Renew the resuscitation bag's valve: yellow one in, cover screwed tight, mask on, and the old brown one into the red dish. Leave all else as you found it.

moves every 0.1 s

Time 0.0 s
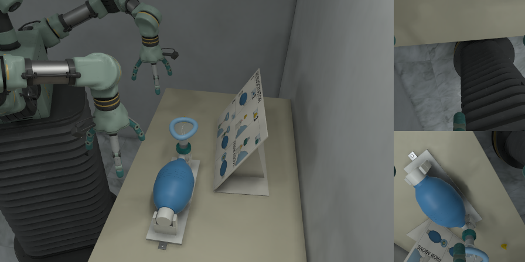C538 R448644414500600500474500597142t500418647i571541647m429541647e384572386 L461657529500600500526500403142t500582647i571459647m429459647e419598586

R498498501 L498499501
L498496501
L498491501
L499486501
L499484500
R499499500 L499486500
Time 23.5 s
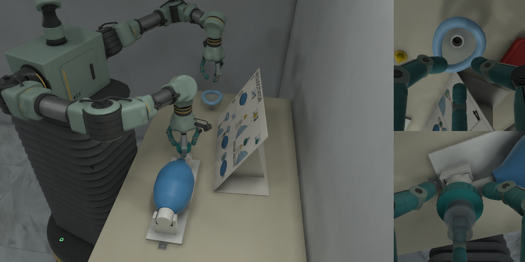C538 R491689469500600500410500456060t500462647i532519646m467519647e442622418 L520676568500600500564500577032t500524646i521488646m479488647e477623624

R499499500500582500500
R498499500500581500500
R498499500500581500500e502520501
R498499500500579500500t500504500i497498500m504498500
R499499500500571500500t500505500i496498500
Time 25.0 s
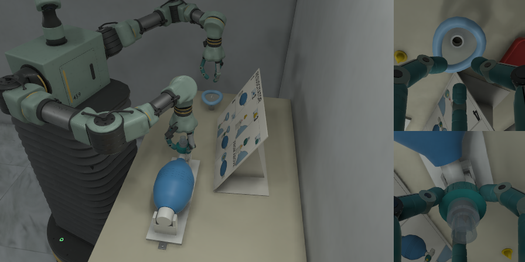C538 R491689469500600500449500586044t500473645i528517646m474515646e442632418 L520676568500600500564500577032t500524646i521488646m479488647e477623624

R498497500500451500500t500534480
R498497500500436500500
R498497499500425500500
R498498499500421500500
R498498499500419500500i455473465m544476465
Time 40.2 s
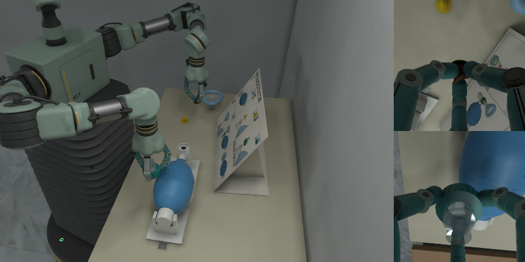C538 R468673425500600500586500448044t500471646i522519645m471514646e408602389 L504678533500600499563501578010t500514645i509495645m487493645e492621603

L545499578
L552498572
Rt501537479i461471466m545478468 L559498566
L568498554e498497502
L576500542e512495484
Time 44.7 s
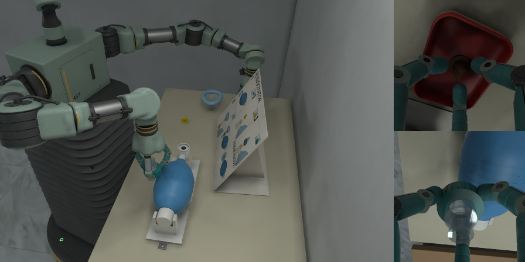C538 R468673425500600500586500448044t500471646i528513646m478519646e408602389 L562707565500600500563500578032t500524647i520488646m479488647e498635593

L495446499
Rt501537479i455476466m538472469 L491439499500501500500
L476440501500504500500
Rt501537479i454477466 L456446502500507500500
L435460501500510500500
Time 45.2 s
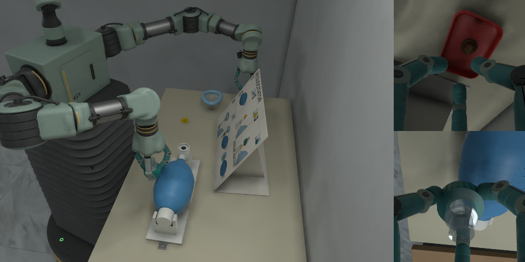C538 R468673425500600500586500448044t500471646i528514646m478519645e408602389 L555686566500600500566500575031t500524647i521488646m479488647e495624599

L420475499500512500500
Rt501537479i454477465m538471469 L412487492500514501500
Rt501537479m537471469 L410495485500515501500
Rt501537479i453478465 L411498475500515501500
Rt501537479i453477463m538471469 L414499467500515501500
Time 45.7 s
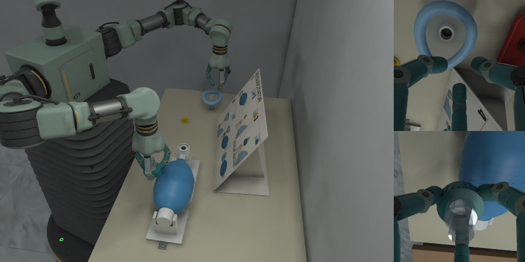C538 R468673425500600500585500448044t500471646i527515646m476518646e408602389 L523682562501600500578499562031t500524647i521488646m480488647e482623618

Rt501537479i452476462 L416503459500515501500e499500501
Rt501537479 L419509454500515501500e509498489
Rt501537479 L425522453500514501500
Rt501537479i455475463 L433536456500513501500
Rt501537479 L449546466500510501500
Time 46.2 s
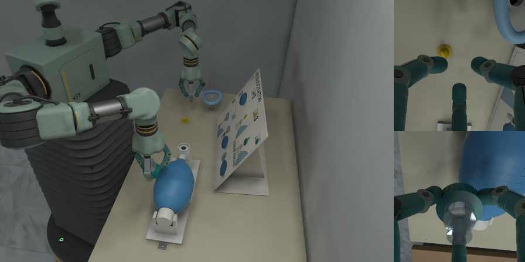C538 R468673425500600500586500448044t500471646i523518645m472514646e408603389 L495689545501600501589498546031t500524647i521488646m480488647e484624616

Rt501537479 L466551477
L482543488499503501500
Rt501537479i460470464m545478468 L492532495
L496518498
R498498500t501537479i462469465m547480468
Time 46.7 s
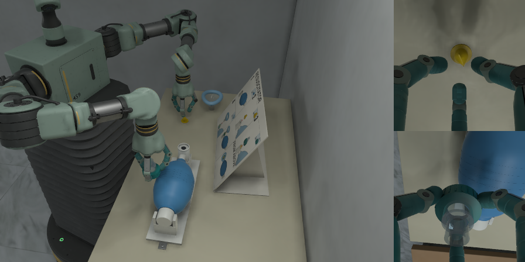C538 R468673425500600500586500448044t500471646i520519644m469513646e408603389 L488702541500600500590500543031t500524647i521488646m480488647e489631610

hold
Rt501537479i463469466m547480468 L499499500
Rt501537479i463469468
hold
hold
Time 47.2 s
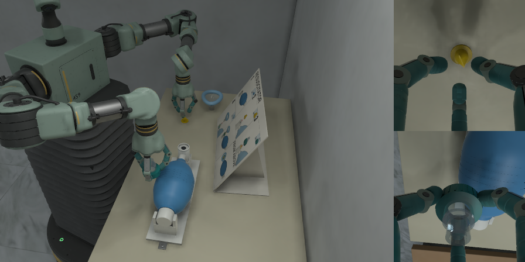C538 R468673425500600500586500448044t500471646i522518645m471514646e408602389 L488703541500600500590500543031t500524647i521488646m480488647e489631610

hold
Rt501537479i463469467m546480468 L499499500
hold
hold
L500500501500505500500
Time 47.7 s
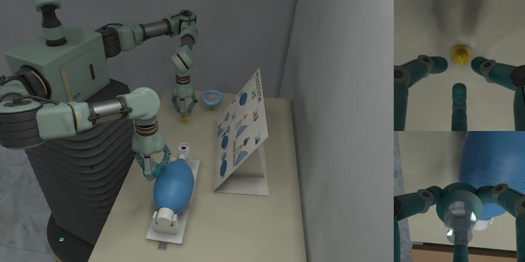C538 R468673425500600500586500448044t500471646i526515645m475518646e408602389 L488703541500600500590500543031t500524647i521488646m480488647e489631610

L501502501500510500500
L501507501500514500500
Rt501537479i455476467m539473470 L501512501500515500500
L500518501500511500500
Rt501537479i453478466m536472471 L500520501500507500500t500496500i497502500m504502500
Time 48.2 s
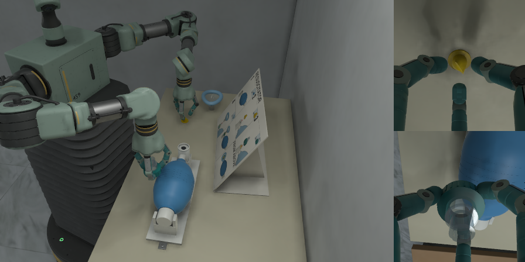C538 R468673425500600500586500448044t500471646i529513646m479520645e408602389 L489707542500600500596500529031t500524647i521488646m480488647e489632610

L499519500t500495500i496502500
Rt501537479m536471471 L499515500t500495500i496502500m505503500
Rt501537478i453478465 L499509500t500495500i496503500m505503500
Rt501537479 L499504500t500495500i496503500m505503500
Rt501537479i452477463m537471470 Lt500495500i496503500m505503500
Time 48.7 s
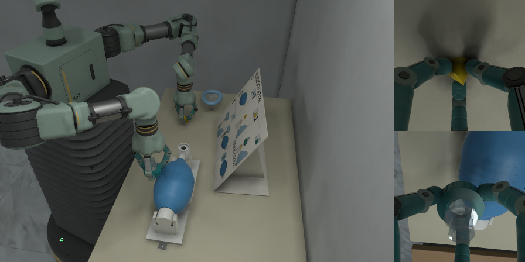C538 R468673425500600500586500448044t500471646i528514646m477519645e408602389 L489712542500600500597500526019t500517647i516491647m485491647e489635610

Rt501537479i452476462 Lt500499499i498501499m502502499
Rt501537479i452476462m537471470 Lt500494497i492504496m508505495
Rt501537479 Lt500489494i486507492m514508491
Rt501537479 Lt500486493i483509490m518510489
Rt501537479m540472469
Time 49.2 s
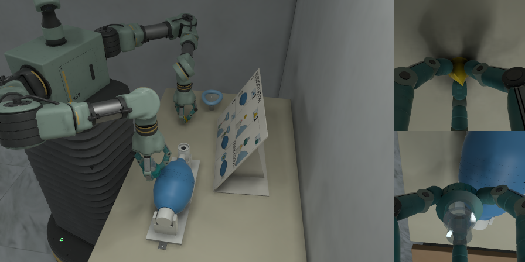C538 R468673425500600500586500448044t500471646i524517645m473516646e408602389 L489712542500600500597500526017t500515646i515491647m486492647e489635610

Rt501537479 Lt500488494
Rt501537479
Rt501537479m543475468
Rt501537478i459471463
Rt501537479m546479469 L499499500
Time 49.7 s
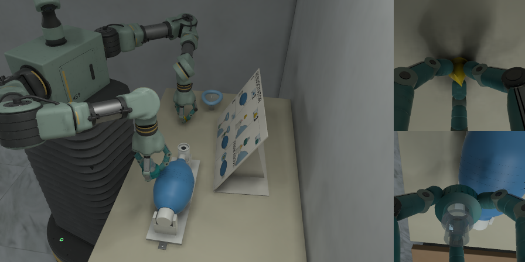C538 R468673425500600500586500448044t500471646i519520644m469512646e408602389 L489712542500600500597500526015t500514645i515492646m486492647e489635610

Rt501537478i462469464m547479468 L499496500
L499490500
Rt501537479i463469466m547480468 L499476499t500493497i489506494m512507493e501487500
Rt501537479i463469467e502500501 L499462495i490505495e502480497
Rt501537479i464469468m547480468 L499449482500503500500
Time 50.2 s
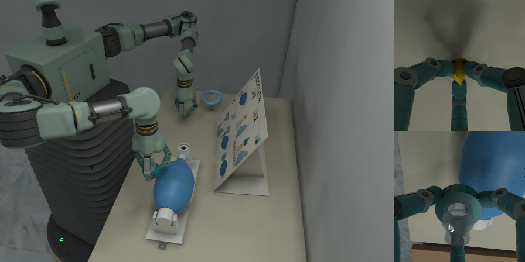C538 R468673425500600500586500448044t500471646i521519645m470514646e408602389 L489706541500600500597500526014t500514646i514492646m487493646e489632610

L499442465500506500500m511506494
L500439445500510500500
L500438429501512500500t500492496i489506495m511506494
L500441419501514500500i489507494
L499447415500515500500t500491496m512506494
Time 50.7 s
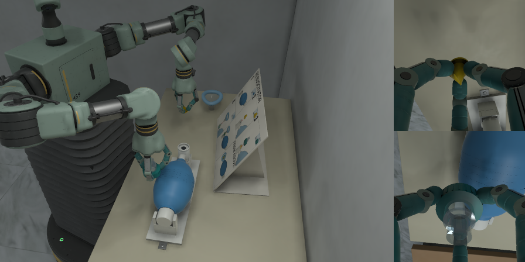C538 R468673425500600500585500448044t500471646i524516645m474517646e408602390 L490683519500600500599500513013t500514646i514492646m487493646e498620591

L499460414500515500500e516468411
L499474414500515500500t500490495m512506493e511479412
L500487414500515500500i488508493m513506493e505485411
L500496415499515500500i487508493e501496415
L500503421499514500500t500488494i486509492m514507492
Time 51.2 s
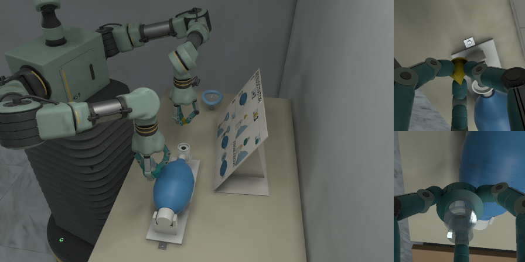C538 R468673425500600500586500448044t500471646i526514646m476518646e408602390 L490675485500600501600500493013t500514646i514493646m488493646e502611557

L500507431499512500500
Rt501537479i457475467m540474469 L499509450499508499500
L499509470499505499500
hold
L500503496
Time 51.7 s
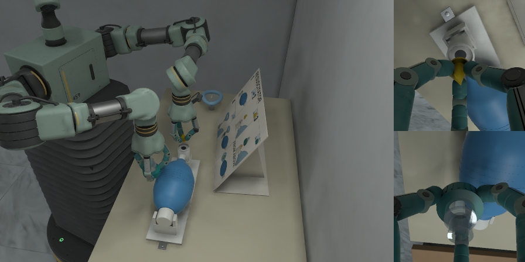C538 R468673425500600500586500448044t500471646i526515646m475518646e408602389 L490678469500600501599500483013t500514646i514493646m488493646e500613538

Rt501537479m540473469
hold
Rt501537479i456476466
Li487510492
hold
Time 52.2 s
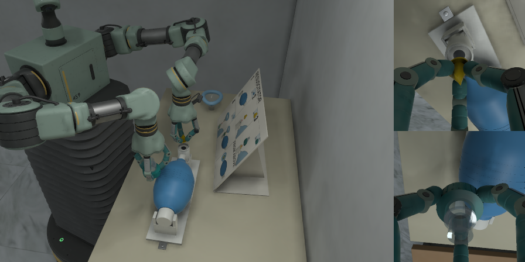C538 R468673425500600500586500448044t500471646i526515646m475518646e408602389 L490679469500600500599500483013t500514646i514493646m488493646e500613538

Rt501537479i456475465m540473469
hold
hold
Rt501537479i456475464m540473469 L499499502
Rt501537479 L499499503m513506493
Rt501537479
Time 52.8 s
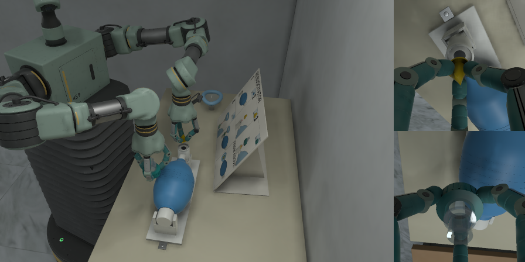C538 R468673425500600500586500448044t500471646i525516646m474517646e408602389 L490679469500600500599500483013t500514646i514493646m488493646e500613538

Rt501537479
Rt501537479
Rt501537479m540473469
Rt501537479i455475464
Rt501537479m540472469
Rt501537479i455474463
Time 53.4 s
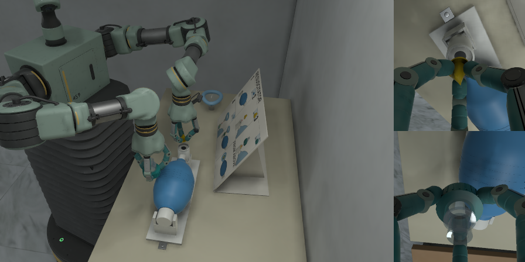C538 R468673425500600500586500448044t500471646i524516645m473516646e408602389 L490679469500600500599500483013t500514646i514493646m488493646e500613539

Rt501537479 L499500500
Rt501537479 L499502500
L499506499
Rt501537479m543474468 L500510500
L500515500t500487493i487511492
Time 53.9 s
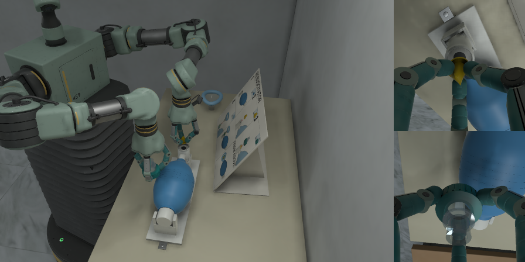C538 R468673425500600500586500448044t500471646i523517645m472516646e408602389 L490681469500600500599500483013t500514646i514493646m488493646e500614538

L500516501
L499516501
L498512501
L499508501
Lm512506494
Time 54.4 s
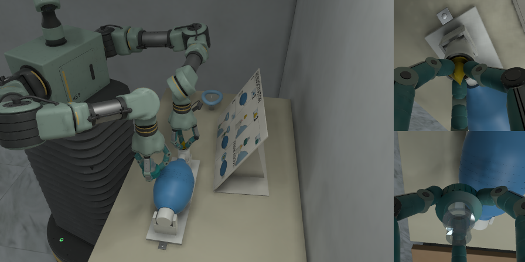C538 R468673425500600500586500448044t500471646i523517645m472516646e408602389 L490687469500600500599500483013t500514646i514493646m488493646e501618538

Rt501537479i458472463m544475468
hold
L499499501
Rt501537479i459473466
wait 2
Lt500493496i493506496m506503497
Lt500499500i499500500m501500500
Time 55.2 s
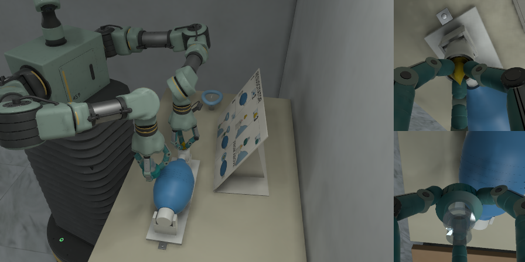C538 R468673425500600500586500448044t500471646i524516645m473516646e408602389 L490687469500600500599500483013t500514646i514493646m488493646e501618538

Lt500502500i501499500m499499500
L499497501t500503500i502499500m497498500
L499492501t500504500i503499500m497498500
Rt501537479i459473465 L499484501t500508500i507496500m491495500
L500476502t500516500i514491500m485492500
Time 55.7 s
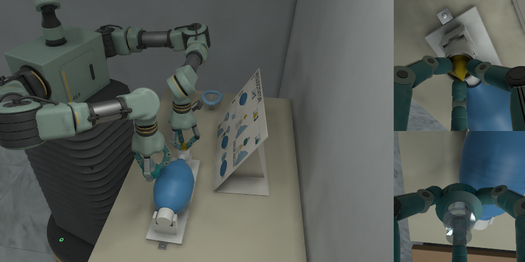C538 R468673425500600500586500448044t500471646i524516645m473516646e408602389 L490686469500600500599500483023t500519646i518491646m484491646e500618538

R499499502 L501471505500501500500t500523500i519487500m479488500
R502499506500499500500 L504474517500503500500t500526500i523486500m477487500
R505499514500498500500 L508481532500505500500t500524500i521487500m478487500
R514499531500495500500 L514489552500508500500i514492500
R523498549500491500500 L519495568500510501500i507496500
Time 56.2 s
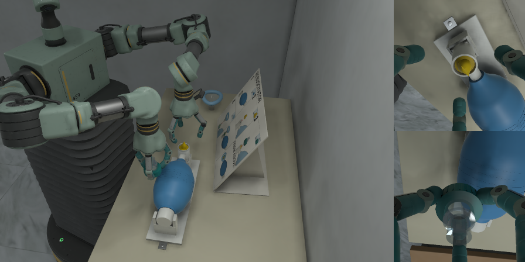C538 R468673427500600500586500449044t500471646i524516645m473516646e410602391 L492677474501600500598499480086t500551646i544475647m457475647e501612546

R531498564500488500500 L522497578500511501500
R535498573500487500500t501537479m544475467 L523499582500512501500
R536499576500486499500 L523499582500512500500
R535500576500486499500 L522499582501513500500
R531505569501487499500t501537479i459473466 L522498581501513500500
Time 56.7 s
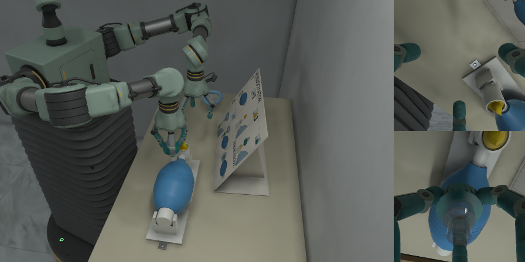C538 R482673454500600500594500465044t500471646i524516645m473517646e429602409 L502677506500600499593500464095t500556646i548472647m452472646e500611576

R526510559501489500500 L521498581501513500500
R518515541 L522498581500512500500
R510517524500496500500 L522499580500512500500
R504513509500498499500 L522500580501512500500
R500509502 L521503580501513500500
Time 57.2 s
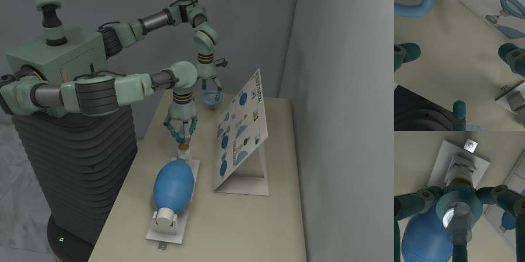C538 R490678470499600500597501474044t500471646i524516645m473517646e440606422 L511677537500600499586500449095t500556646i548472647m452472646e490614604

L521508579501513499500
L521515577501512499500
L517520565501510500500
L512521549501507500500
L507516529501505500500
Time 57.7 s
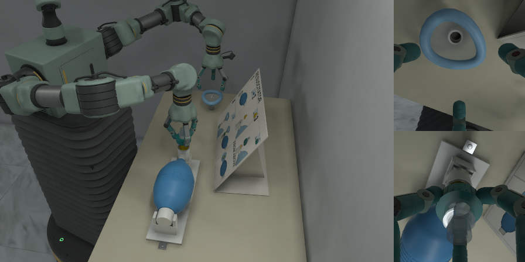C538 R490680470500600500597500475044t500471646i524516645m473517646e440607422 L519682563500600500578500438095t500556646i548472647m452472646e478621622

L502510513
L501504504
hold
hold
hold
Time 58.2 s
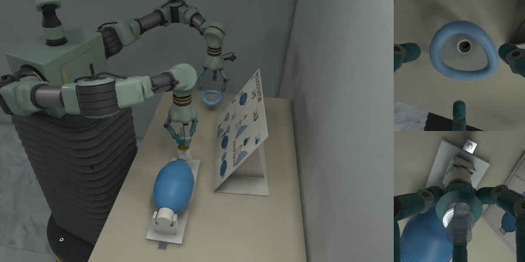C538 R490680470500600500597500475044t500471646i524516645m473517646e440607422 L520686568500600500576501435095t500556646i548472647m452472646e477622624

hold
hold
L498498499
R498498498 L498498498
hold
L498498498
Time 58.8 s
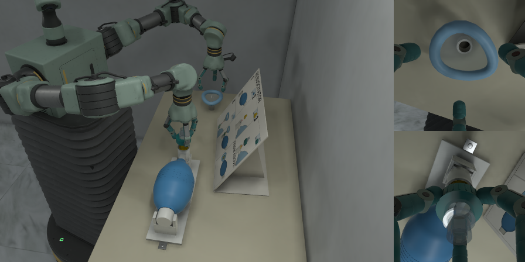C538 R490680470500600500597500475044t500471646i524516645m473517646e440607421 L520686568500600500576501435095t500556646i548472647m452472646e477622623

hold
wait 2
R498500499 Lt500502500i502499500m498499500
R498501499 Lt500510500i509495500m491495500
R498505499 Lt500511500i509494500m491495500
R498510499
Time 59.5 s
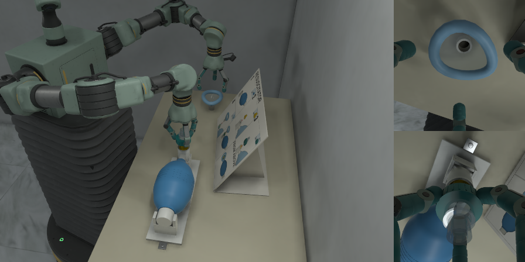C538 R490680469500600500597500475044t500471646i524516645m473517646e440607421 L520686568500600500576500435111t500564646i555469647m445468647e477622623

R498515499 Lt500503500
R498519500
R498519500 Li501500500
R498517500
R498512500
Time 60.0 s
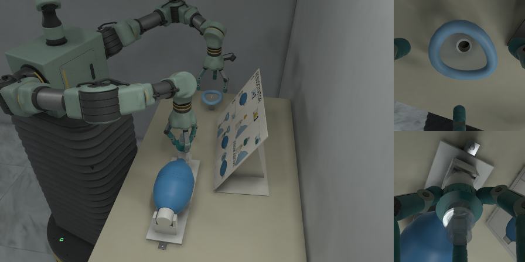C538 R490686469500600500597500475044t500471646i524516645m473517646e441611421 L520686568500600500576501435117t500567646i558467647m443467646e477622623

R498507500500501500500
R499503499500507500500
R499500499500517500500
R499501499500536500500
R499501499500554500500
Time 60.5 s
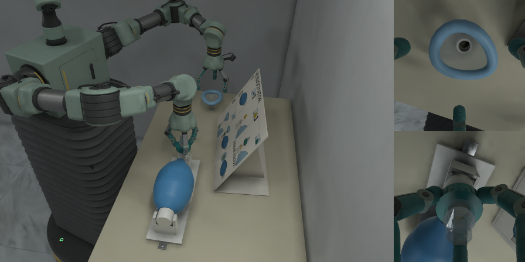C538 R490689469500600500592500462044t500471646i524516645m474517646e441613421 L520686568500600500576500435117t500567646i558467647m443467646e477622623

R499501499500569500500e501511498 L499498499
R498501499500577500500 Le501498499
R498501499500581500500
R498501499500582500500
R498501499500582500500
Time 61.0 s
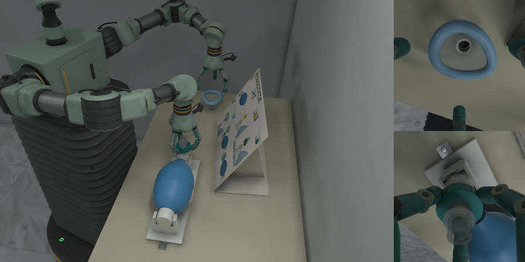C538 R490689469500600500522500402044t500471646i525516645m474517646e442616420 L520685568500600500576500435117t500567646i558467647m443467646e477622623

R498501499500582500500e501517497
R497501499500582500500t501536479i459474467m543473466
R497501499500583500500
R497501500500583500500
R498501500500583500500
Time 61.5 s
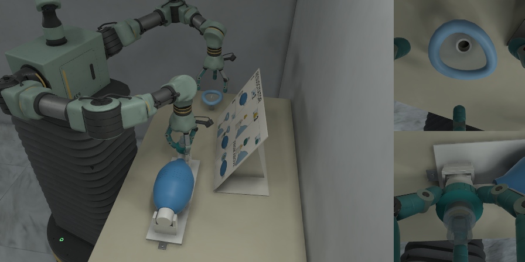C538 R490689469500600500432500427044t500471646i525515646m474517646e442621419 L520685567500600500576501435117t500567646i558467647m443467646e477622623

R498501500500582500500
R498501500500582500500
R498500500500582500500
R498501500500582500500e500521498
R498500500500582500500t501537480i457475467m542472467
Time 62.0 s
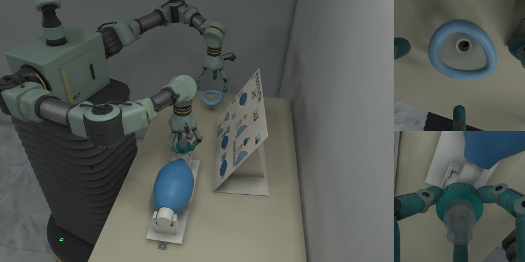C538 R490689469500600500407500536044t500471646i525515646m474517646e442626418 L520685568500600500576500435117t500567646i558467647m443467646e477622623

R498501500500582500500
R499501500500582500500t501537479i457475465
R499501500500582500500
R499501500500582500500
R499500499500582500500
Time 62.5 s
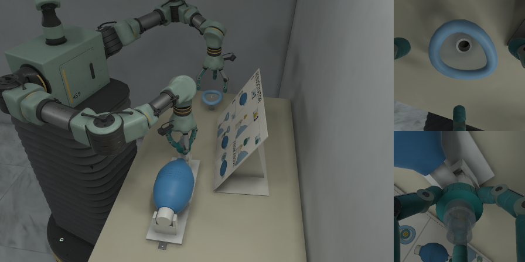C538 R490689469500600500487500599044t500471646i525516645m474517646e442633418 L520685568500600500576500435117t500567646i558467647m443467646e477622623

R499501499500582500500e501524504
R499501499500578500500
R499501499500564500500
R499500499500547500500
R499500499500527500500
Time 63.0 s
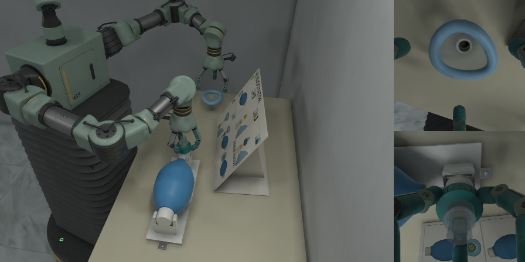C538 R490689469500600500572500569044t500471646i525516645m474517646e442641419 L520685568500600500576500435117t500567646i558467647m443467646e477622623

R499500499500514500500
hold
hold
hold
hold
Rt501520492i475485487m525484488 L498501500
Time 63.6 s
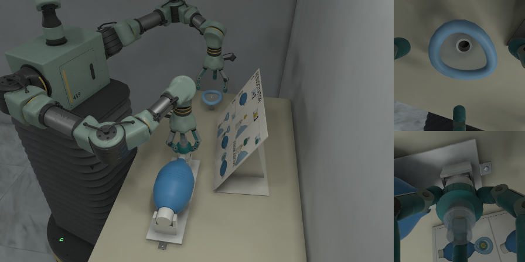C538 R490689469500600500580500560044t500471646i525516645m474517646e442641419 L520685568500600500576500435117t500567646i558467647m443467646e477622623

R498499498t500501500i499500500m501500500 L498506500
Rt500499500i501501500m499501500 L498515500
R498499499500499500500t500498500i502501500m498501500 L498523500t500495500i497502500m504502500
R499499499500494500500t500497500i502501500m498501500 L498529500t500494500i496502500m505503500
R499499499500486500500t500495500i504502500m496501500 L498531500i496502500
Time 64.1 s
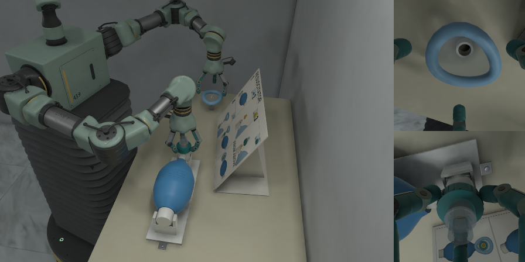C538 R490689469500600500579500561051t500468646i528518646m471519646e442641419 L520692568500600501576501435111t500563646i556468647m445468646e478624623

R499499499500467500500t500495500i505502500m496501500 L498526500499500499500i496502500m505503500
R498498499500449499500i504501500m497500500 L498518500i496502500m505503500
R498498500500433499500 L499509500t500499500i496502500m505503500
R498498500500425500500 Lt500497500i496502500m505503500
R498499500500421500500e500483499 Lt500496500i496503500m505503500
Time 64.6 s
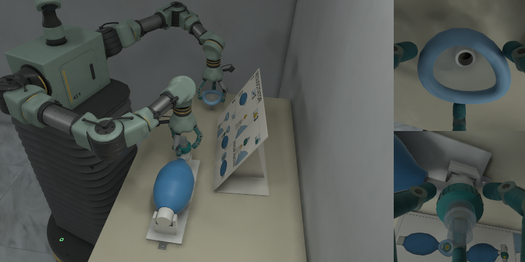C538 R490689469500600500527500596059t500463646i532519646m467519646e442636418 L520699568500600500576500435100t500560646i550471647m452472646e478626623

R499499499500420500500 Lt500496500i496503500m505503500e503495496
R499499500500419500500 Lt500501500i496503500m500500501
R499498500500419500500 Lt500484500i480511498m520512498
R499498500500419500500 Lt500467496i461522490m540523488
R498498500500419500500 Lt500453488i448530477m553531474
